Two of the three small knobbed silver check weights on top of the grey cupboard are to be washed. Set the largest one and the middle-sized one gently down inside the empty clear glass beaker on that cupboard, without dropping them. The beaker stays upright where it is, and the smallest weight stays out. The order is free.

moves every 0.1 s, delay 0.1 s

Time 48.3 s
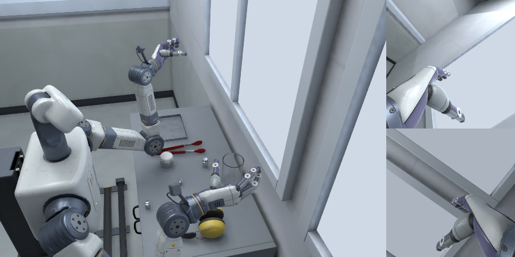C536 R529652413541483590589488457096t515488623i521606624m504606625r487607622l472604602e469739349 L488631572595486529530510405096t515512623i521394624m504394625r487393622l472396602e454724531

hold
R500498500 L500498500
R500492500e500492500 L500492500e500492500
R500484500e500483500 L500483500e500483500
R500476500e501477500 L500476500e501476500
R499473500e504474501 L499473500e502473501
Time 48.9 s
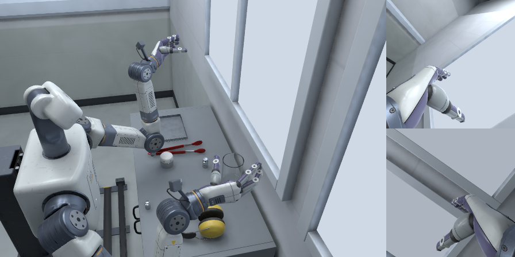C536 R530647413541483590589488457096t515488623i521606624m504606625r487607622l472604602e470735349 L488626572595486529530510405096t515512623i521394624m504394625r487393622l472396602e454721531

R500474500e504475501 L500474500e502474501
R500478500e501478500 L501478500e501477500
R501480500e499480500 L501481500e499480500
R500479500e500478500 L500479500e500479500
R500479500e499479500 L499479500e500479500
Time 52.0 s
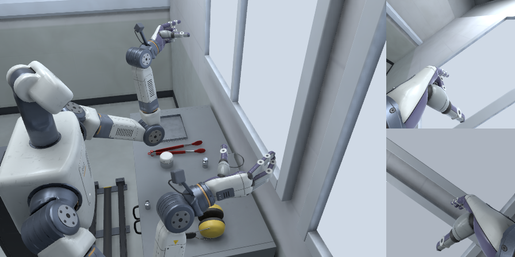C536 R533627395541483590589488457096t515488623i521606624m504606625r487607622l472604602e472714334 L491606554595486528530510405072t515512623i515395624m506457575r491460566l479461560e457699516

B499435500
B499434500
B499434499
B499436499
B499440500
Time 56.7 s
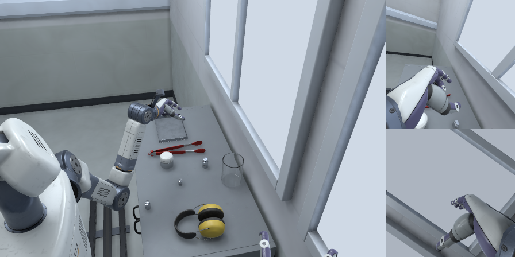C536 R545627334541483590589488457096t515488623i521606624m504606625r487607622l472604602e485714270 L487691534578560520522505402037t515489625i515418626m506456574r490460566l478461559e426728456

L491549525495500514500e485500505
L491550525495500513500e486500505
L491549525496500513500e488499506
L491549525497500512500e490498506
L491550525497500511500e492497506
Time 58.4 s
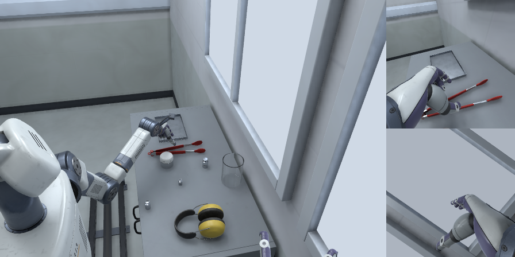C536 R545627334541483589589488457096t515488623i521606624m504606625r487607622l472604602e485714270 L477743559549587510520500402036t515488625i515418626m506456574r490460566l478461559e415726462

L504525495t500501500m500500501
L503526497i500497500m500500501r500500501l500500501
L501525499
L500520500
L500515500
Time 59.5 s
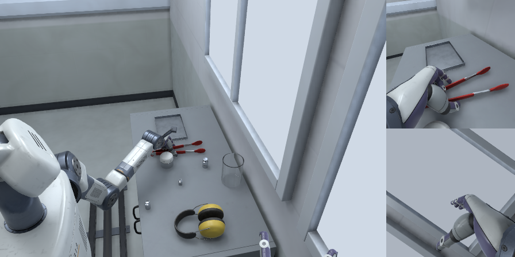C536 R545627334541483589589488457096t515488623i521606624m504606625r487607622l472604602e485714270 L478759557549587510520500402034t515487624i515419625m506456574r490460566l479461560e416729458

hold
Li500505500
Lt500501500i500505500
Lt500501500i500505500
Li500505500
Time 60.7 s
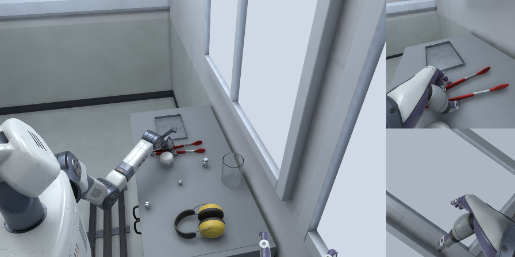C536 R545627334541483589589488457096t515488623i521606624m504606625r487607622l472604602e485714270 L478759557549587510520500402024t515483624i515431625m506456573r490460565l479461559e416729458

Lt500494499i500505499m500500497r500500497l501499498
Lt500493499i500505499m500500497l500500498
Lt500495499i500504499m500500497r500500497l500500498
Lm500500497r500499498l500500498
L500499500
L500493500m500499498l500499499
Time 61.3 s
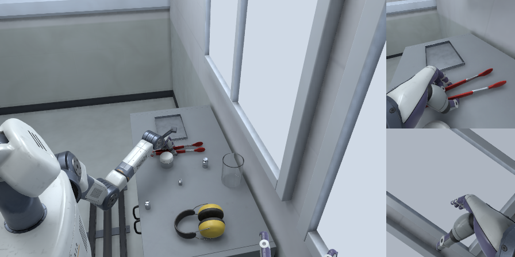C536 R545627334541483589589488457096t515488623i521606624m504606625r487607622l472604602e485714270 L478759557549587510520500402020t516480624i516435625m506456567r490460560l479460554e416729458

L500484500501501500500t499497500i500502500r499499499
L501476500505504502500t500497500m500500501r499499500
L501473499508508505500l500500501
L502471498512512507500r500500501
L503470498515515509500
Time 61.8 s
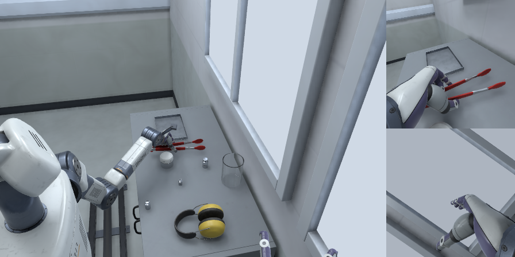C536 R545627334541483589589488457096t515488623i521606624m504606625r487607622l472604602e485714270 L478751557546588512514506401022t515481624i515433626m506456567r490459559l478459554e414728459

L504472496517517510500t501494499i501506498
L504473495518518510500t501493499m500500499r500499499l501500499e472493510
L505474494518518510500t501492499i501507498r500499498
L505476494517518510500t501491499m500499498l500499498
L507478494517518510500t500492499m500499498r500499498l500499498
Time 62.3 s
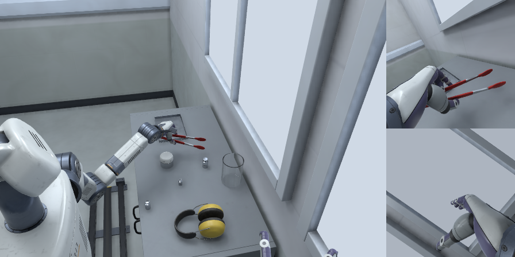C536 R545627334541483590589488457096t515488623i521606624m504606625r487607622l472604602e485714270 L480737556536589527482535408020t515480624i516435625m506456566r490458559l479459554e402726463

L507479493518518511500t500492499i501507499m500499498r500499498
L508480492518518511500t500492499m500500498
L508481491518518510500l500500499
L508482490517518510500t500491499i500506499m500500499r500500499
L509484490517518510500t500491498i500506498
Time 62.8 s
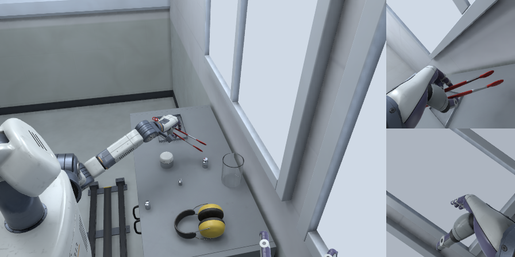C536 R545627334541483590589488457096t515488623i521606624m504606625r487607622l472604602e485714270 L484727553530585544448553433016t515477624i516438625m506455563r490457557l478458552e390719469

L510484490517518510500i500507498
L511486489518518510500t501491498i501507498
L511486488518518511500
L511487488517518511500i501506499
L512488487517518511500
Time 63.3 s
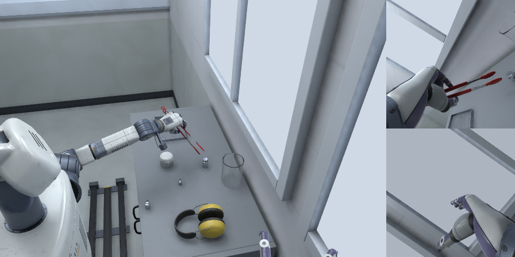C536 R545627334541483590589488457096t515488623i521606624m504606625r487607622l472604602e485714270 L489719548532574559422556472012t515474624i516440624m506455563r490457556l478458551e380706478

L513490486517518510500
L514491486518519510500
L515491486518518511500
L516492485517518511500
L517493483517518511500
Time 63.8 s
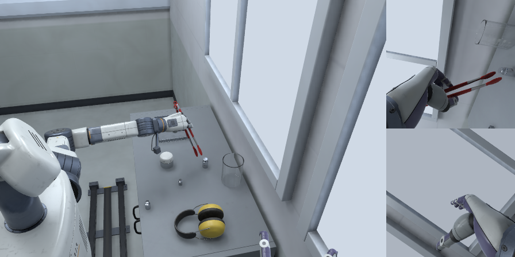C536 R545627334541483589589488457096t515488623i521606624m504606625r487607622l472604602e485714270 L496713541540560570410542515011t516474624i516440625m506455563r490457556l478458551e377687487

L517494483517518511500
L518495482518518511500
L520497482517517510500
L520498481515516509500
L519499483511512507500
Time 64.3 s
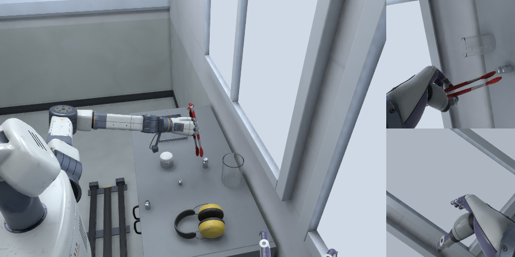C536 R545627334541483589589488457096t515488623i521606624m504606625r487607622l472604602e485714270 L505710532552546572416514552011t516474624i516440625m506455563r490457556l478458551e383668494

L516500485508509505500
L509499491i501507498
L503499496501502501500
hold
hold
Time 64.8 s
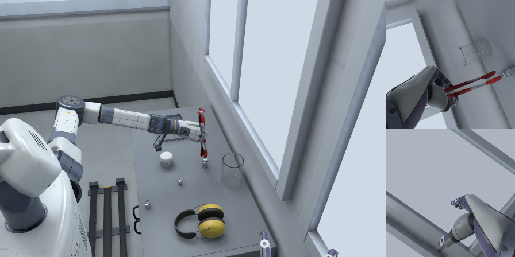C536 R545627334541483589589488457096t515488623i521606624m504606625r487607622l472604602e485714270 L512709526558541570423500564010t516473624i516441625m506455563r490457556l478458551e389661496

Lt499493499
hold
L500500500t499494499i500505499
L501501501t499496499i500503499m500500501r500500501
L502502502t499497499i500502499m500500502l501501501
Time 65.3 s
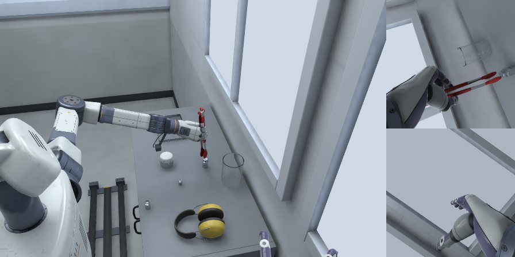C536 R545627334541483589589488457096t515488623i521606624m504606625r487607622l472604602e485714270 L512709526558542570423500564010t515473624i516441625m506455563r490457556l478458551e389661496

L503503502t499498499i500502499m500500503r500501502l501501502
L503505503m500501504r500501503l501501503
L502508503501499500500t500497500m500501504r500501503
L501511502r500501503l500501502
L501513501t500496500i501504500m500500503l500501502
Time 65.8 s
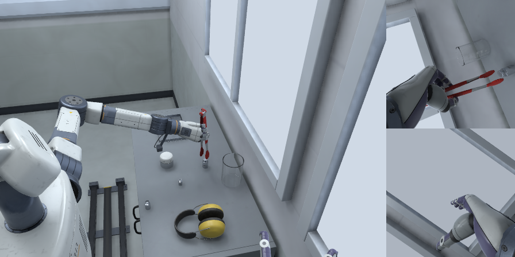C536 R545627334541483589589488457096t515488623i521606624m504606625r487607622l472604602e485714270 L513711528558542570423500564014t515476624i515437625m507456567r490458559l479460554e391662497

L500515500r500500502
L500517500t500496499
L500520500m500500501l500500501
L500518500
L500516500
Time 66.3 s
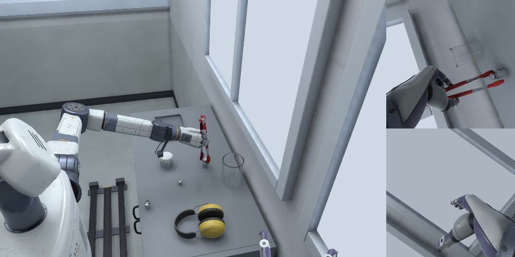C536 R545627334541483589589488457096t515488623i521606624m504606625r487607622l472604602e485714270 L513720528558541570423500564016t515477625i516436626m507457570r490459562l478461556e392670496

L500509499t499495499m500500501r500501501
hold
hold
L500500500
hold
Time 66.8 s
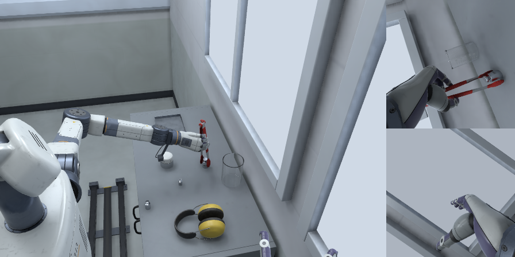C536 R545627334541483589589488457096t515488623i521606624m504606625r487607622l472604602e485714270 L513724528558541570423500564016t516477625i516436626m507457571r490460563l478461556e392674495

hold
L500500498t499491498i501510497l501500501
L500499496t500484496i502517494m500500498r500499498l501500499
Lt500478494i503523491m500500497r500500497l501499498
Lt500478494i503520492
